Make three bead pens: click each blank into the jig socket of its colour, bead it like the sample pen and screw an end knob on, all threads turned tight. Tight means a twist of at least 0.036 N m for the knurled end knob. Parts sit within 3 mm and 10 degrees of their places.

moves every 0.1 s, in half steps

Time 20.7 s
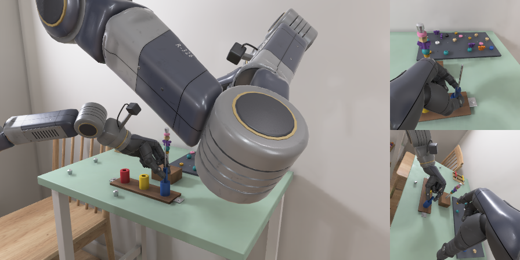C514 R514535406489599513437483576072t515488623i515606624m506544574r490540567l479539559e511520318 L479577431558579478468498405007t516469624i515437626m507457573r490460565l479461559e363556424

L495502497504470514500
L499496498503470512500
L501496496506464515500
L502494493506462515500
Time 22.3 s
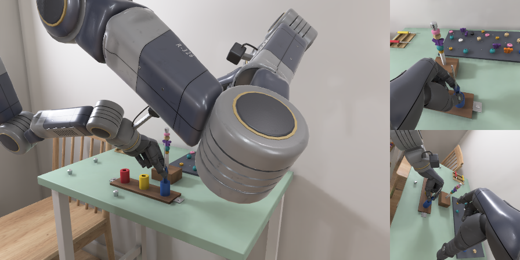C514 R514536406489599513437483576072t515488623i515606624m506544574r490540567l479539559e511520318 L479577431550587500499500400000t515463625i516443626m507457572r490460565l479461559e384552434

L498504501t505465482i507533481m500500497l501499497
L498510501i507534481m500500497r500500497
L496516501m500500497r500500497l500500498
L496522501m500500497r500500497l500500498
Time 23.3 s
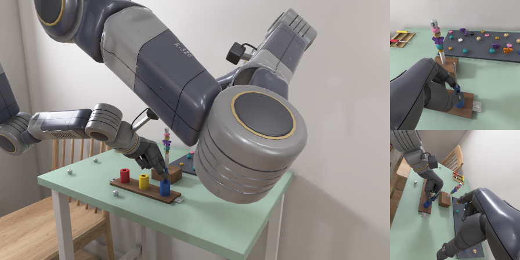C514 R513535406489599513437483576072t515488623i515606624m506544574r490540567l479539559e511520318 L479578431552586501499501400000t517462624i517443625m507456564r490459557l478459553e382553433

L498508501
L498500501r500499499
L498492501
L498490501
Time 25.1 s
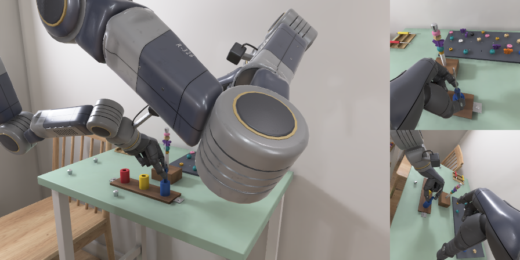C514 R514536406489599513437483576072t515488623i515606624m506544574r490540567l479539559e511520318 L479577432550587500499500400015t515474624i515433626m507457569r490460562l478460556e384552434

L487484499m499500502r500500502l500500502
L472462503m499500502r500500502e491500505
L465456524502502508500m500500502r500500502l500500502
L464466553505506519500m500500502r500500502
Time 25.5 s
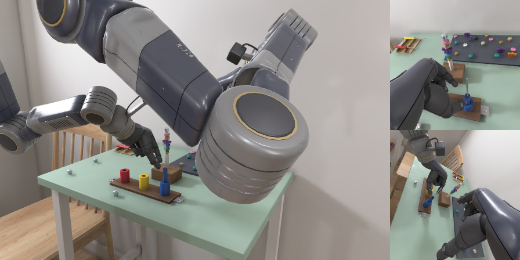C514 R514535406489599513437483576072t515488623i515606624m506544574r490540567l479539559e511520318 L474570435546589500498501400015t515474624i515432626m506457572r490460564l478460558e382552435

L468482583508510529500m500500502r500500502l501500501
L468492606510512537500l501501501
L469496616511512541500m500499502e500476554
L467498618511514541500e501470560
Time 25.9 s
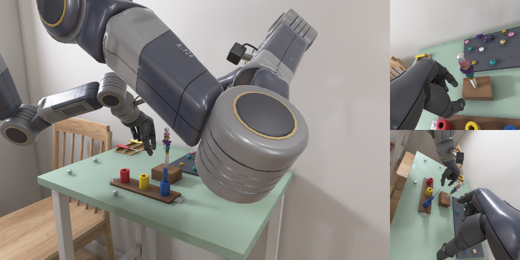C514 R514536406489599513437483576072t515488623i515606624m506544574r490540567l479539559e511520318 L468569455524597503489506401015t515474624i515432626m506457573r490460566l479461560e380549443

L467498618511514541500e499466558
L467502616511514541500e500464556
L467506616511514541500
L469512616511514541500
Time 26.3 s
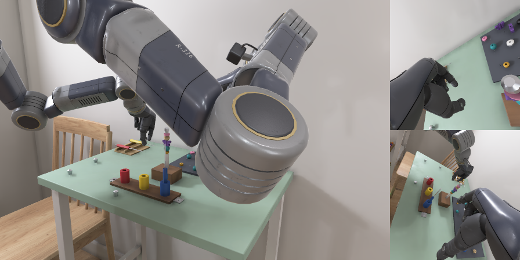C514 R514536406489599513437483576072t515488623i515606624m506544574r490540567l479539559e511520317 L460570481494599510476509403015t515474624i515432626m506457574r490460566l479461560e380542455

L469516616511514541500
L468522614513514540500
L468526614513514540500e508460537
L468528612513514540500
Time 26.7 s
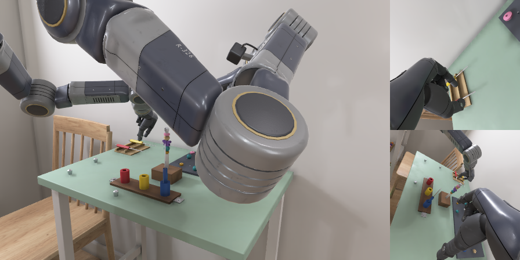C514 R514535406489599513437483576072t515488623i515606624m506544574r490540567l479539559e511520317 L451575511462590522462506408015t515474624i515432626m506457574r490460566l479461560e382533464

L468530612512514538500
L469532610510516539500
L472528598511514534500
L478522580510512528500
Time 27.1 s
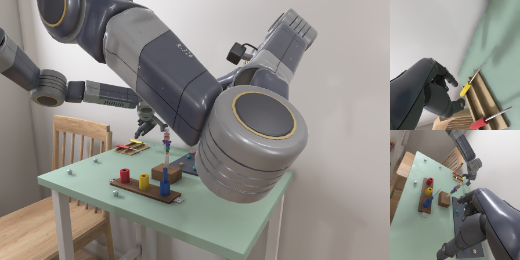C514 R514536406489599513437483576072t515488623i515606624m506544574r490540567l479539559e511520317 L445581534442575532453501412015t515474624i515432626m506457574r490460566l479461560e388526468

L484512550507508517500
L493504519503504505500
L498502501
hold
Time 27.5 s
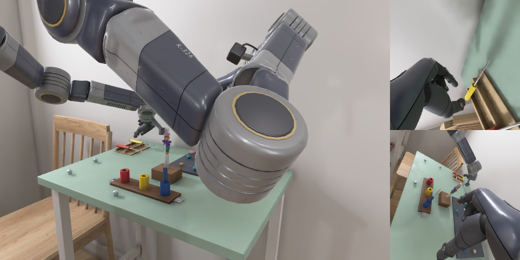C514 R514535406489599513437483576072t515488623i515606624m506544574r490540567l479539559e511520317 L443582539439571535450500413015t515474624i515432626m506457574r490460566l479461560e391524468

hold
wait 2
L499500498
hold
hold
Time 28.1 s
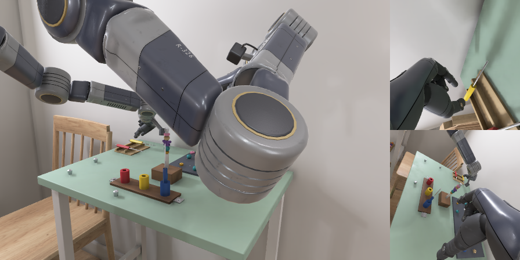C514 R514536406489599513437483576072t515488623i515606624m506544574r490540567l479539559e511520317 L443582539439571535450500413015t515474624i515432626m506457574r490460566l479461560e391525468

L498502499i500502500
L498516499t500498500i501504499
L497530497500502500500t501490498i502511497m500500498r500500498l500499498
L497534497t500499500i500503500m499500500r499500500l500499500
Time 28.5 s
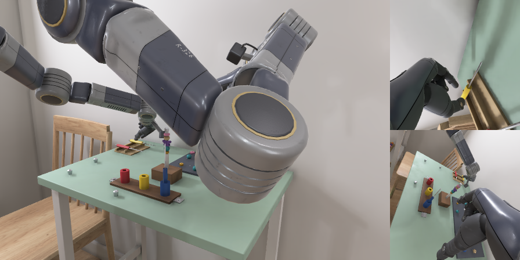C514 R514536406489599513437483576072t515488623i515606624m506544574r490540567l479539559e511520317 L444586538439571535450500413009t516471624i516438624m506456574r490460565l479461559e392525467

L498528499t500492498i500508498m500500498r500500499l500500499
L498516499t499503501i499495501m500500501r500500501l500500501
hold
Li499493502
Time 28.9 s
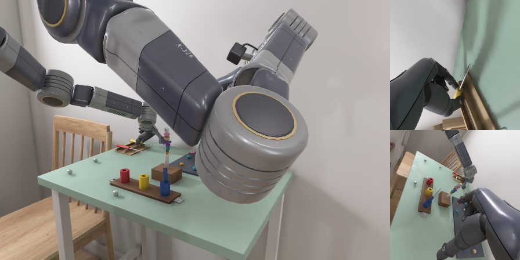C514 R514536406489599513437483576072t515488623i515606624m506544574r490540567l479539559e511520317 L444590538439571536450500414006t515469623i516439624m506457573r490460565l479461559e394526466

Li499497501
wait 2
L496498499
L496496499
hold
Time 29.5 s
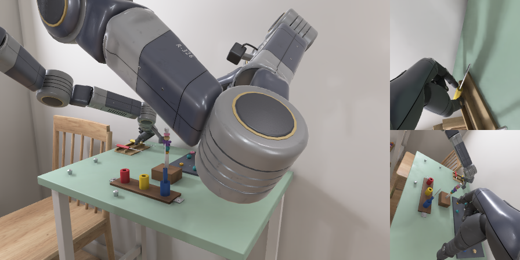C514 R514536406489599513437483576072t515488623i515606624m506544574r490540567l479539559e511520317 L443590538439571536449500414011t515472624i515434626m506456574r490460566l479461560e393526466

hold
hold
Lt501495500i501506500
hold
Lt500496500i501506500
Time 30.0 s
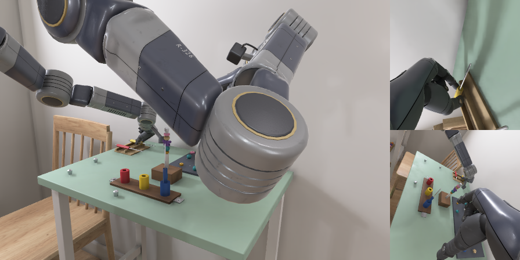C514 R514536406489599513437483576072t515488623i515606624m506544574r490540567l479539559e511520317 L443589538439571536450500414004t515467624i516440626m506456574r490460566l479461560e393526466

Lt500497500i501506500
Lt499497500i500506500
Lt500501500i500502499
Lt501496499i501506498m500500499l500500499
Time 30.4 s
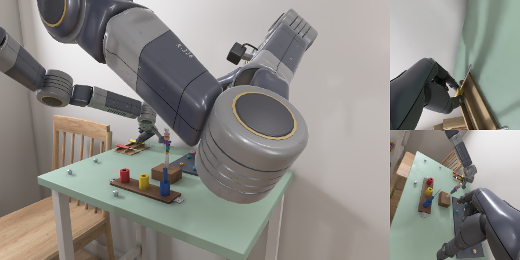C514 R514536406489599513437483576072t515488623i515606624m506544574r490540567l479539559e511520317 L443589538439571536450500414003t515468625i516443626m506456574r490460566l479461560e393526466

Lt502490497i502510496m500500497r500500497l500500497
Lt501486496i502512496l501500497
Lm500500497r500500497
L498488499t501486496i502512496m500500497r500500497l501499498
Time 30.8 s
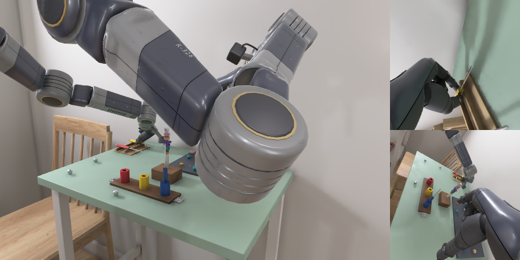C514 R514536406489599513437483576072t515488623i515606624m506544574r490540567l479539559e511520317 L443589538439571536450500414001t515466624i516444626m506456571r490460563l479460556e393526466

L497470497m500500497l500500498
L498458486498500494500m500500497r500500497l500500498e476492517
L503458466492500486500m500500497r500500497l500500498e462500514
L507462440485500475500e450516505
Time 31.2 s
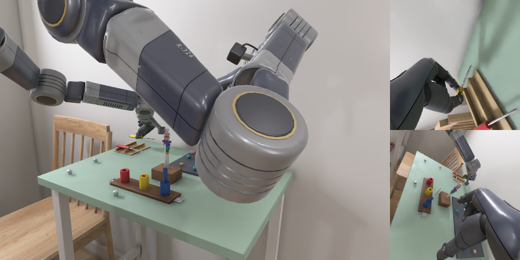C514 R514536406489599513437483576072t515488623i515606624m506544574r490540567l479539559e511520317 L445581533445577533449500414000t515465624i517444626m506456567r490460559l479460554e387526468

L510466414479500466500t502488496m500500497r500499498l500499498e440530493
L512468399475500459500e440536483
L513470393474498455500e445540471
L514470391474498455500m500499498r499499499l500499499e453544463
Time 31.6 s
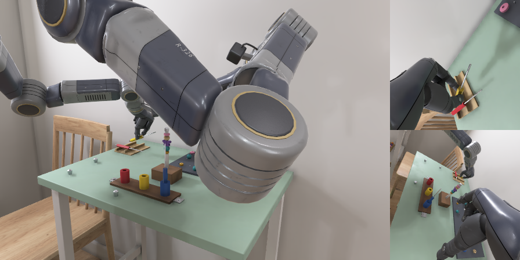C514 R514535406489599513437483576072t515488623i515606624m506544574r490540567l479539559e511520317 L449575511472594517450501414001t516465624i517444626m506456564r490459557l478459552e374534465

L514472391474500455500e457546456
L515474393471500454500e461546448
L515474393471500454500r500499499
L514476391474500455500
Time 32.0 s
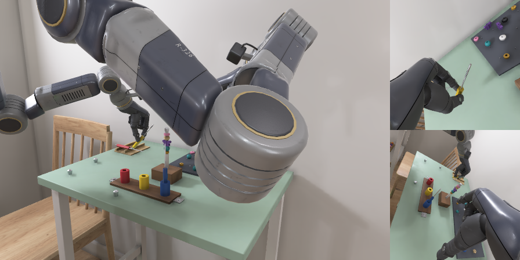C514 R514535406489599513437483576072t515488623i515606624m506544574r490540567l479539559e511520317 L453569486505600498449501414001t516465624i517444626m506455563r490458556l478458551e365544453

L514480389474500455500
L515484393474500455500
L514488399474500457500e485542382
L511494408476502463500
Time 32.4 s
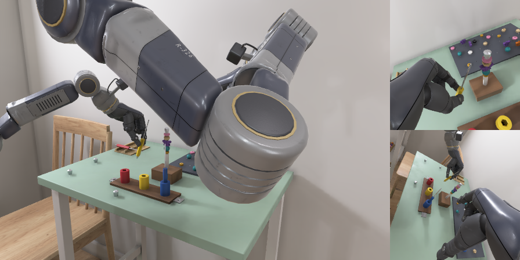C514 R514536406489599513437483576072t515488623i515606624m506544574r490540567l479539559e511520318 L458566463537591479450501414001t516465624i517444626m506455563r490458556l478458551e360555429

L510496429482502472500
L508496446488500478500
L507496455489500480500
L507498455489500480500e544480378
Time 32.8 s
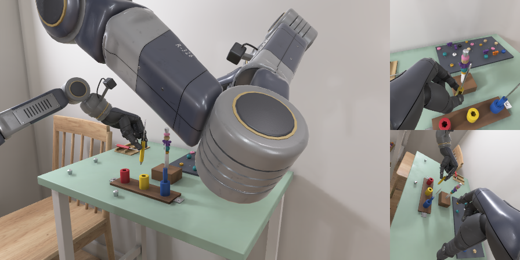C514 R514536406489599513437483576072t515488623i515606624m506544574r490540567l479539559e511520318 L461564451552580470450501414001t516465624i517444626m506455563r490458556l478458551e369557397

L505502449489500480500e523474401
L504504445489500480500e511468410
L503502458490500484500
hold
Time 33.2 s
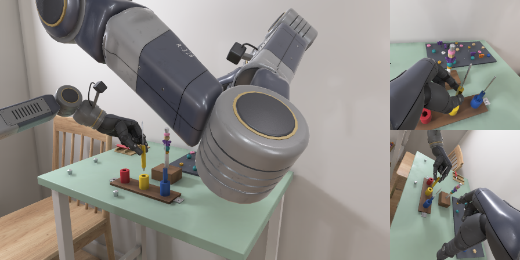C514 R514535406489599513437483576072t515488623i515606624m506544574r490540567l479539559e511520318 L463565441561571465450500414001t516465624i517444626m506455563r490458556l478458551e372551378

L499500496
hold
hold
L498506501500508500500
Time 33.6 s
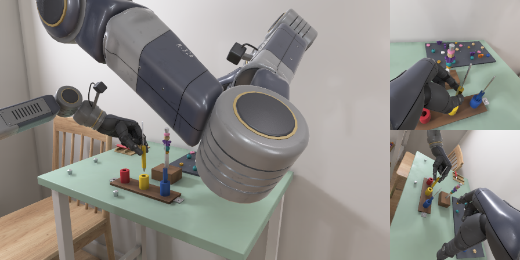C514 R514536407489599513437483576072t515488623i515606624m506544574r490540567l479539559e511520318 L463565441561571464450500414001t516465624i517444626m506455563r490458556l478458551e372551378

L500516506498518501500
L498522509499516502500
L497522505
L498520499500502500500
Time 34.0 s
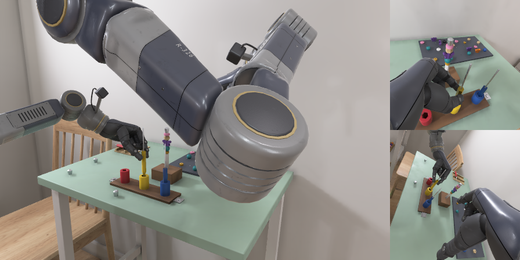C514 R514536407489599513437483576072t515488623i515606624m506544574r490540567l479539559e511520318 L463570442557571458442499419001t516465624i517444626m506455563r490458556l478458551e370554385

L497518497
L497518497
L498520499
L498522501
